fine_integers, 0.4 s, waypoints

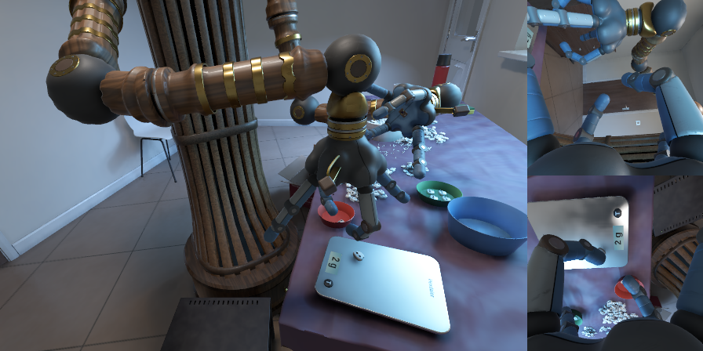R 677 21 120, 1 0 -100, -99 16 -1, 45, tips 0 -33 164, 146 0 157, 0 32 165, -144 0 159. L 576 189 261, 7 -100 0, 61 4 79, 35, tips 0 28 179, 146 0 157, 0 -27 179, -146 0 158. Camera 968 -260 446, -81 35 -48, 44 89 -9
67705,2113,11996,-20265,23832,-108,4512,0,-3273,16407,14619,2,15723,-17,3199,16469,-14426,2,15921,57597,18909,26106,14889,5651,-4556,3532,0,2763,17886,14627,0,15725,-7,-2730,17879,-14559,0,15750

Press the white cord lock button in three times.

65476,-2167,15135,-20348,23921,-35,7029,0,-4475,17755,14549,2,15746,-17,4496,17783,-14666,2,15685,57589,18862,26129,14910,5661,-4546,3572,0,2835,17893,14683,0,15684,-7,-2746,17879,-14565,0,15743
